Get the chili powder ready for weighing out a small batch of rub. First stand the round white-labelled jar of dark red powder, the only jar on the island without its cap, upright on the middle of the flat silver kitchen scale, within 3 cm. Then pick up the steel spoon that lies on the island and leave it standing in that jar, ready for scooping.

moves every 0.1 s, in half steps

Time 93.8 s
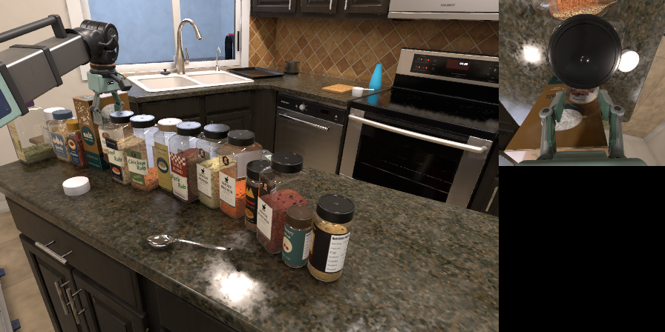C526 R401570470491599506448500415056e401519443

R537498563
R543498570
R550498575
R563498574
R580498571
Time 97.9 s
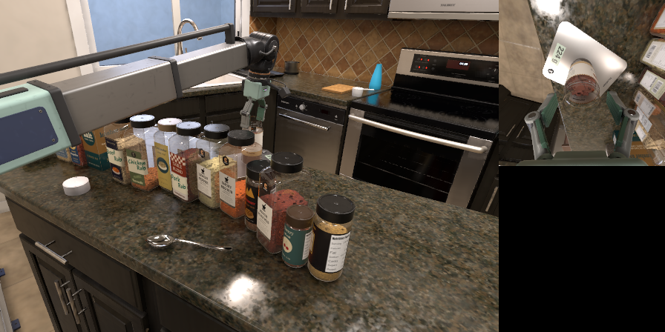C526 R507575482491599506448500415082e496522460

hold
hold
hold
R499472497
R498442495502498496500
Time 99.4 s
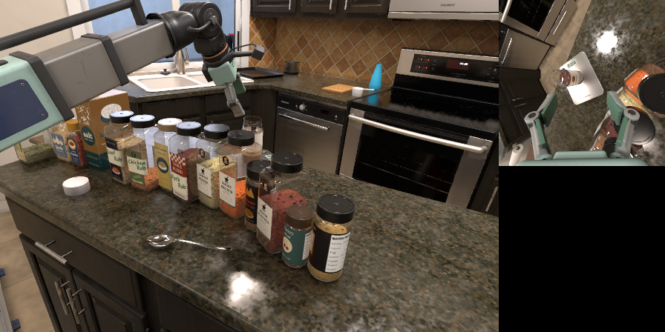C526 R497549446539583541504543410082e459510404

R452494338493476471500
R452518338490482484480
R456548344486488502500
R460572350484492517488
R467596360479496532500
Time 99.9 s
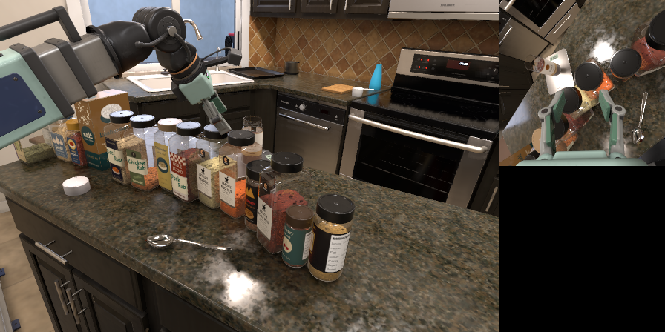C526 R488553414541581541520536409052e447515374

R473610369476500544489
R482622380469506559500
R492628391465510568494
R501628406460514574500
R507622420458516573500
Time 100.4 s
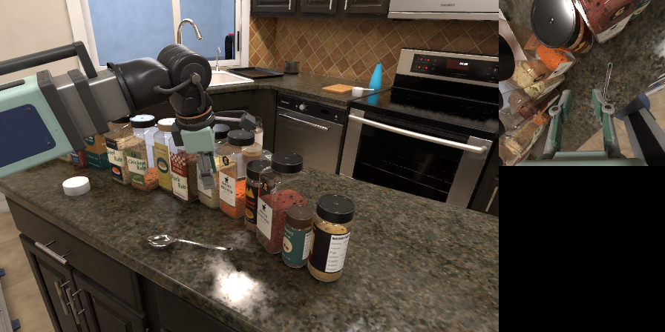C526 R484577390508597523506523403036e459527364

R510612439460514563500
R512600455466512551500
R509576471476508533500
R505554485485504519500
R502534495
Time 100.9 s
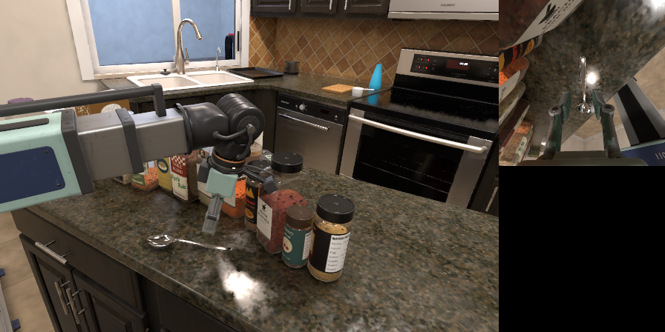C526 R486596381475597503494502400036e478542367

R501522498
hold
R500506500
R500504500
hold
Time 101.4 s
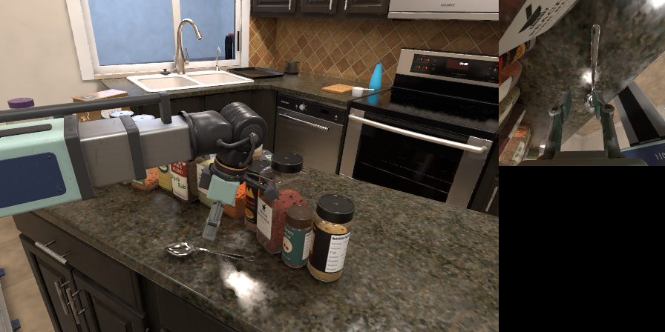C526 R486599380474597502494500400036e479545367

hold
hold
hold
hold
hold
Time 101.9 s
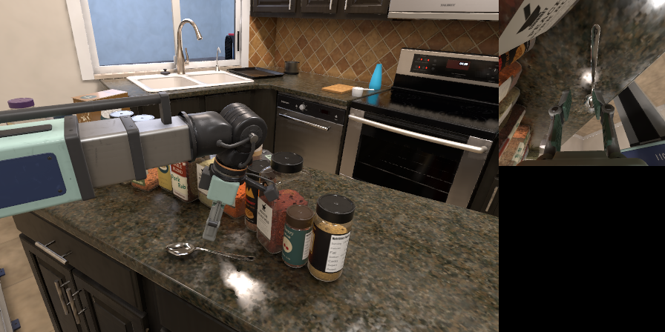C526 R486599380474597502494500400036e479545367

R514504489504502500492
R525510478511502500500
R538522469515502500500
R542530466518502499500
R535538472516500498500
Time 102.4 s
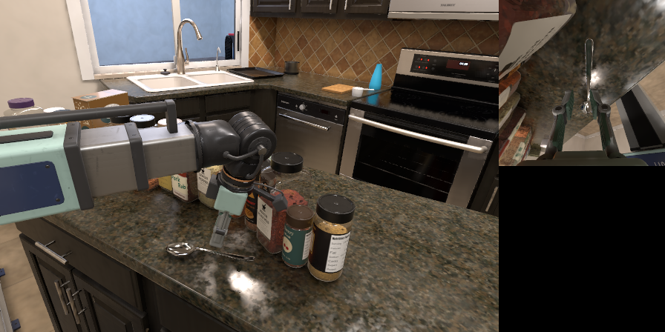C526 R491602376474596509493507401028e483547361

R525538478512500499500
R515536487
R507528494
R503518497
R501510498
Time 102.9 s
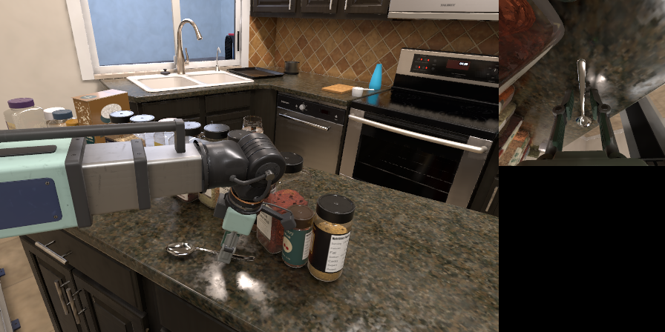C526 R494608374475596514493512401028e486553356

hold
R500502500
R500502500500500500472
hold
hold
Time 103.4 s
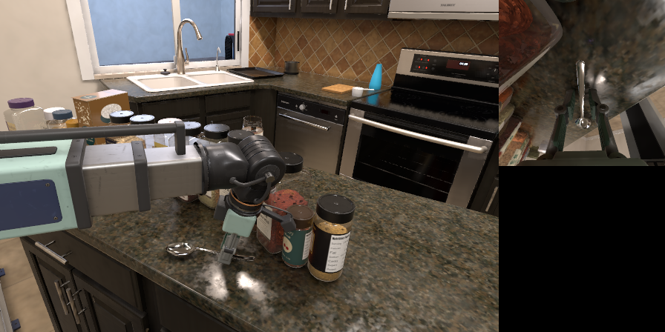C526 R494609373475596514493512401015e486553356

hold
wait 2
R500492500
R500480500
R500466500
R498454499
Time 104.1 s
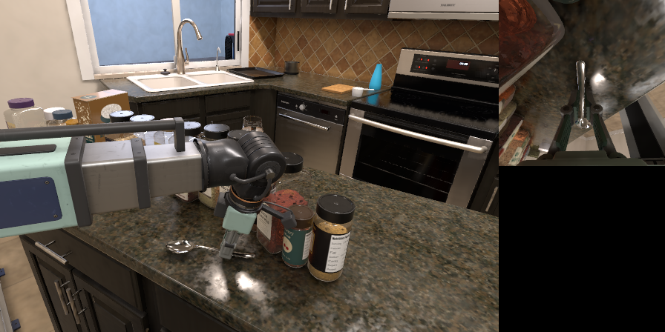C526 R494607373475596514493512401009e486551356

R500454500
R500460500
R500472500
R500484500
hold
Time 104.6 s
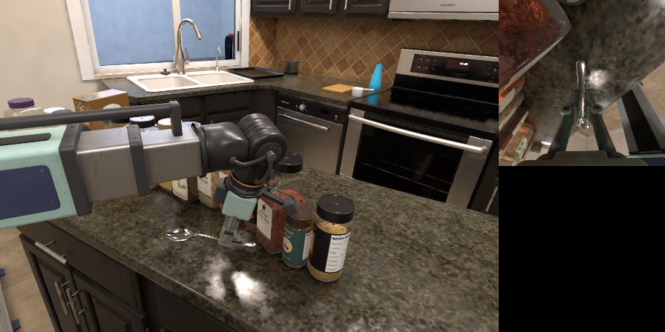C526 R494599373475596514493512401009e485545356

R500496500
hold
hold
hold
R492476507501506494500
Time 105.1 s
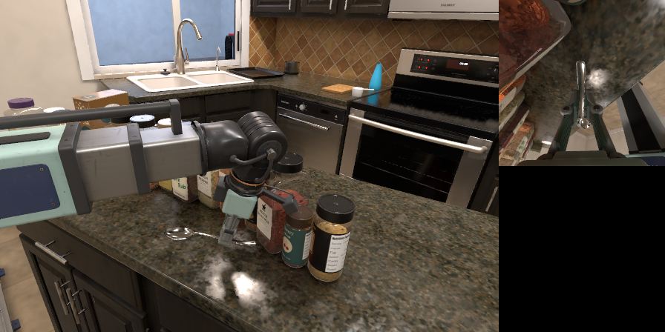C526 R494599373475596514493512401009e485545356

R484450515502514486500
R474414528503520475500
R469390539506526468500
R473374551508526467500
R476368557513526466500
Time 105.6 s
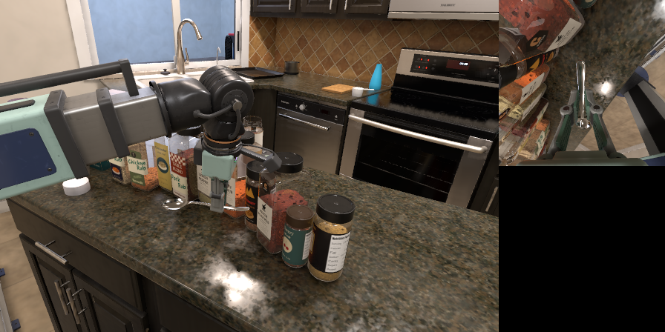C526 R490580380495598519481517403009e472531358

R486366566515522467500
R491368573515518467500
R499370581514516469500
R505374586514514469500
R510380594514510469500
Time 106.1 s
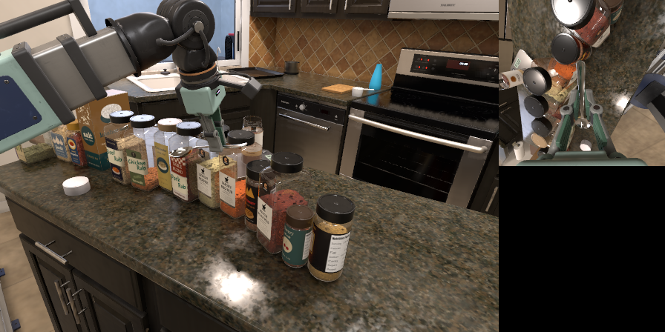C526 R489554395519594527475531408009e459511366

R515388603513508466500
R520398612509504465500
R523410620504502462500
R528424629497500459500
R530440634491498456500
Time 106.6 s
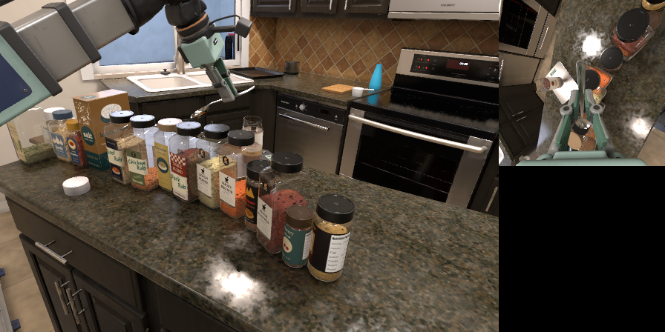C526 R493535418543586529482539410009e453498383

R531454637486498454500
R529468636482498452500
R525476630479500453500
R523484624477500454500
R519490618474502455500
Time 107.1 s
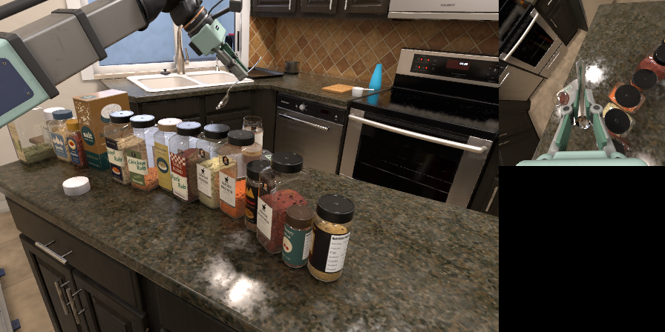C526 R499530444568571518493530405009e447498412

R517494613472502455500
R516498610472504455500
R514500610472506455500
R513504607474506455500
R513508607474506455500
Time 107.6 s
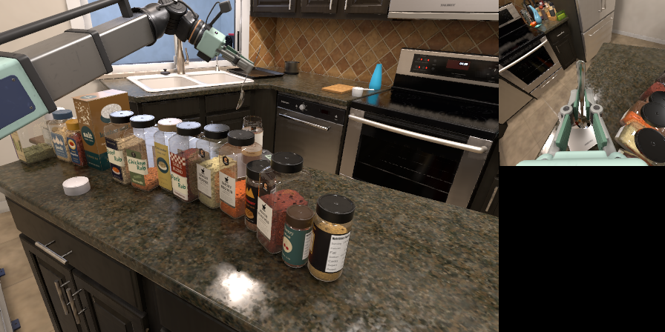C526 R502530466587549503496512401009e442507440

R511514602476506456500
R511518593479506460500
R508522574484504468500
R506524549489504480500
R504520526494502489500
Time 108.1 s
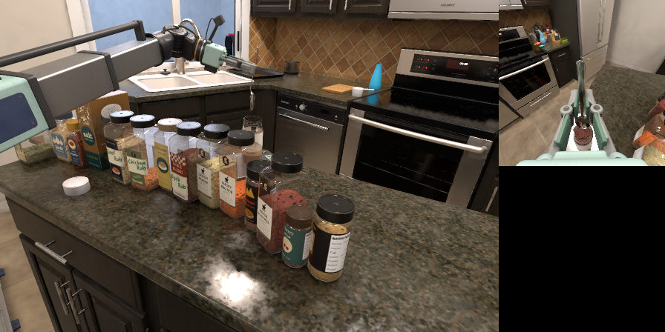C526 R504533482596527495494501400009e440521461

R501512512
hold
hold
hold
R500518500
R500534500
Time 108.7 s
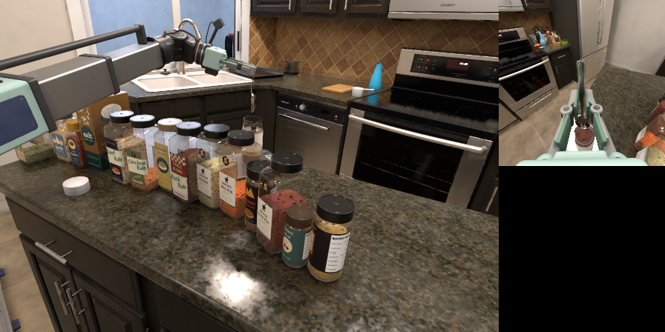C526 R504535483596526494494500400009e440524463

R500554500
R500562500
R498568499
R498568499
R500566500
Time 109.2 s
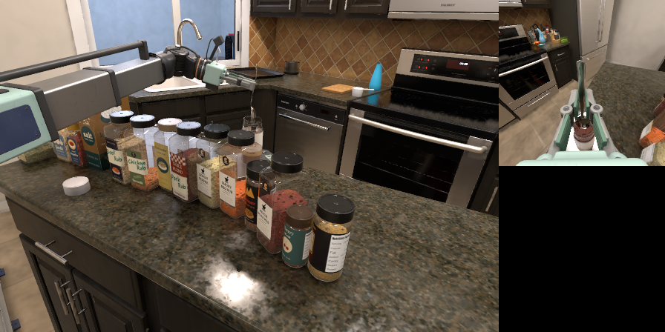C526 R504547483596526494494500400009e439534463

R501564498
R501560498
R500556500
R500550500
R500548500
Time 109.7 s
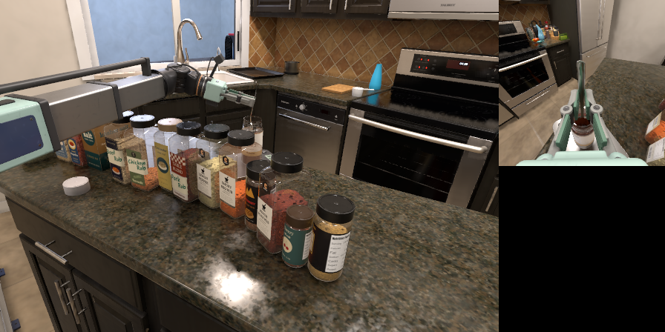C526 R504559483596526494494500400009e439545463

R500542500
R500536500
R500524500
hold
hold
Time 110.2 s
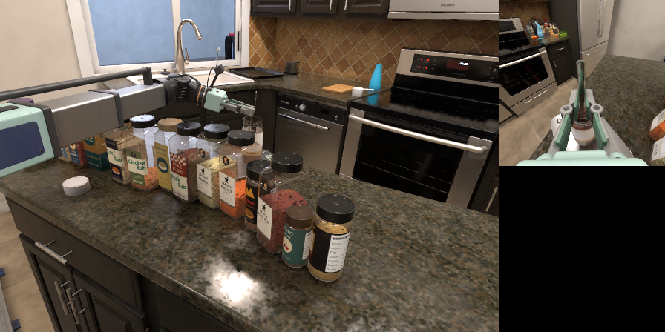C526 R504565483596526494494500400009e439550463

hold
hold
R500500500500500500530
hold
hold
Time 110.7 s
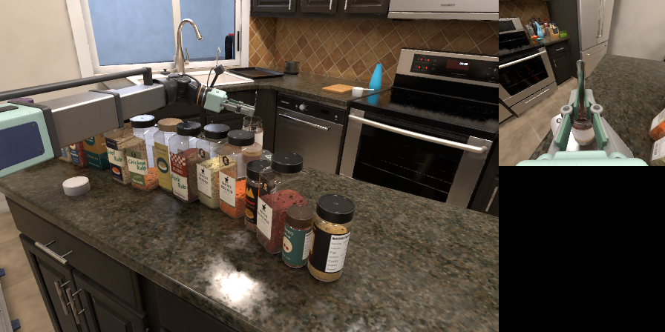C526 R504565483596526494494500400010e439550463

hold
hold
hold
R491492500500500500503
R473476501
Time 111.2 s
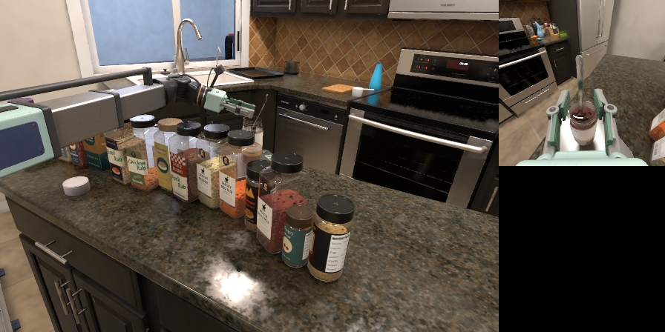C526 R504565483596526494494500400043e439550463

R453456503500500500512
R437434503
R432422505500500500515
R435416504
R444422503500500500505
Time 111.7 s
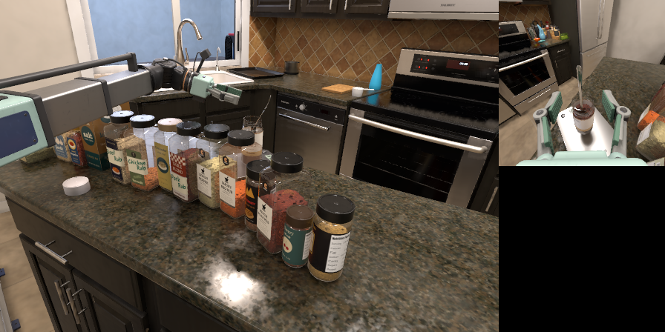C526 R493553483596526495494500400068e430539463

R455436502
R471456502
R484476502
R493490501
hold
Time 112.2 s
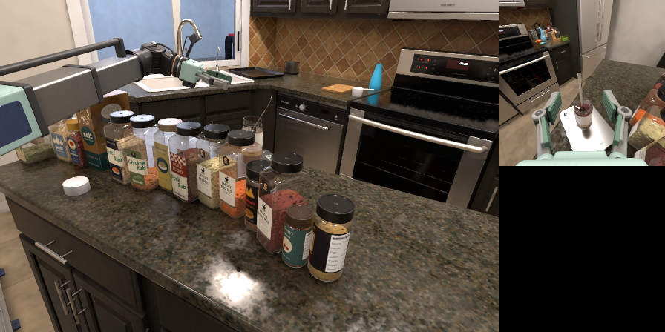C526 R487544484596527495494500400070e424532463

hold
hold
hold
hold
hold
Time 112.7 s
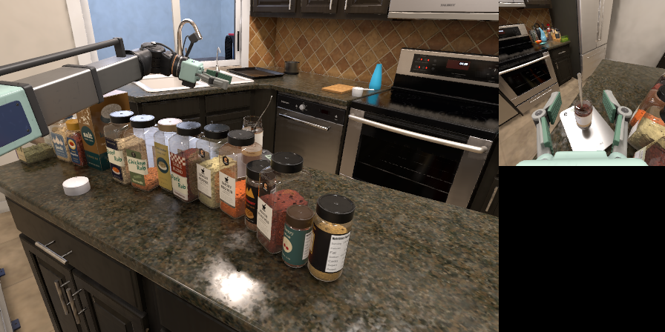C526 R486544484596526494494500400070e424532463

hold
hold
hold
hold
hold
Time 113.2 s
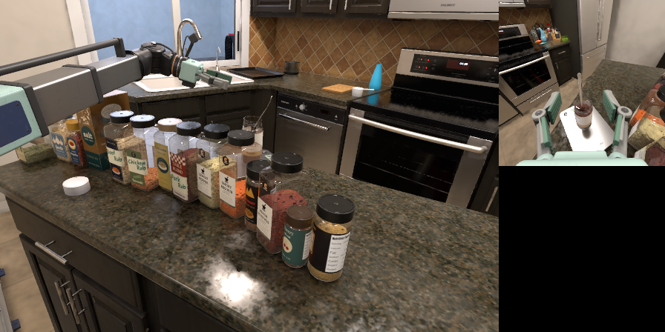C526 R487544484596526494494500400070e424532463

hold
hold
hold
hold
hold
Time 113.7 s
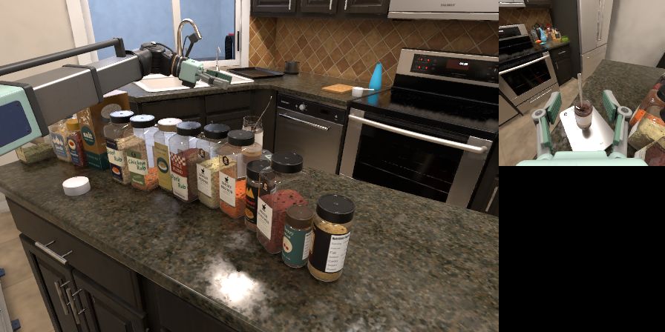C526 R487544484596526494494500400070e424532463

hold
hold
hold
hold
hold
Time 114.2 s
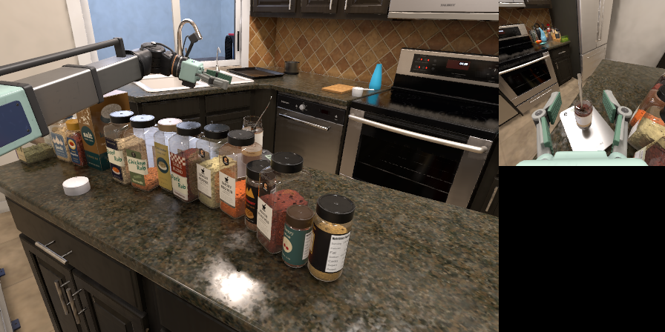C526 R487544484596526494494500400070e424532463

hold
hold
hold
hold
hold
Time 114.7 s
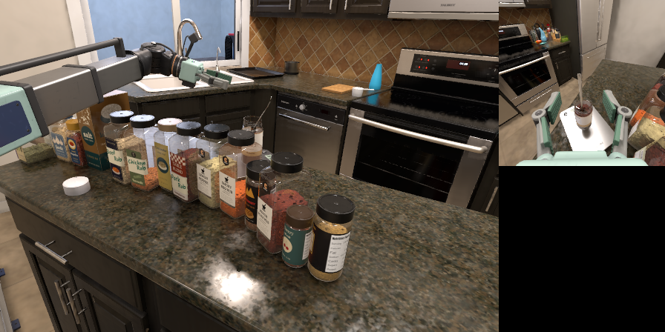C526 R487544484596526494494500400070e424532463

hold
hold
hold
hold
hold
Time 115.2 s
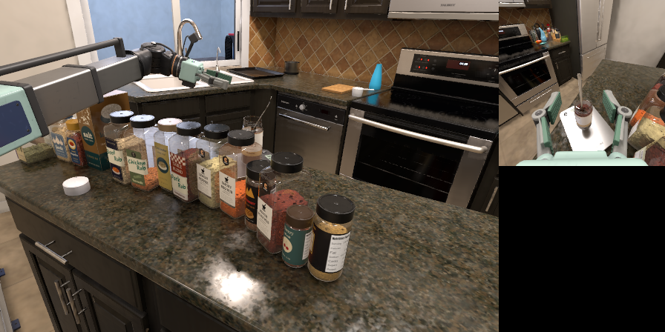C526 R487544484596526494494500400070e424532463

hold
hold
hold
hold
hold
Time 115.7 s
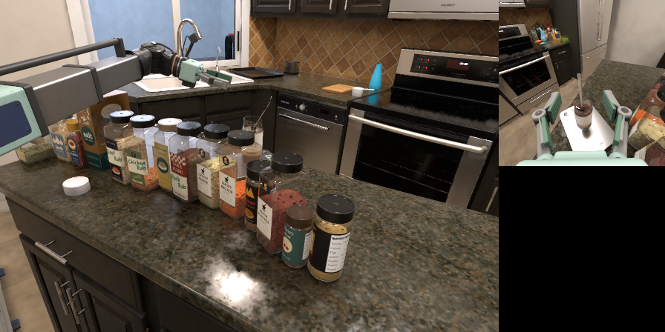C526 R487544484596526494494500400070e424532463

hold
hold
hold
hold
hold
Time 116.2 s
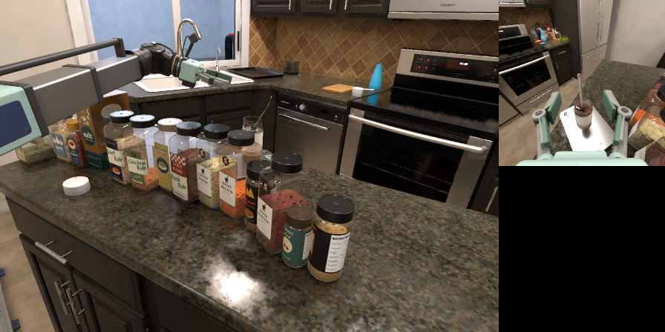C526 R487544484596526494494500400070e424532463

hold
hold
hold
hold
hold
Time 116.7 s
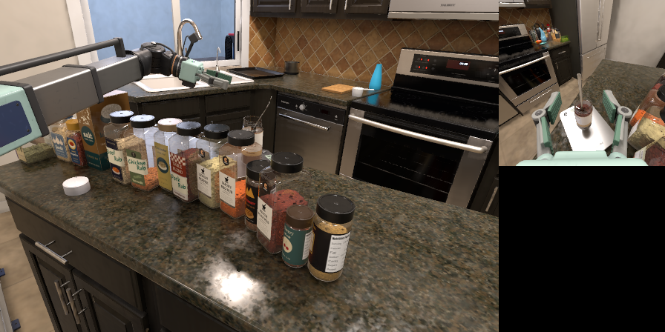C526 R487544484596526494494500400070e424532463

hold
hold
hold
hold
hold
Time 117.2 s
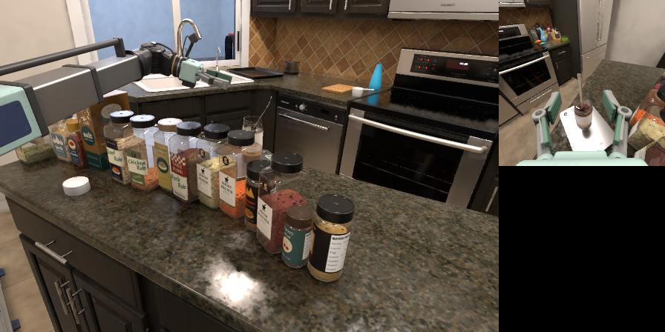C526 R487544484596526494494500400070e424532463

done
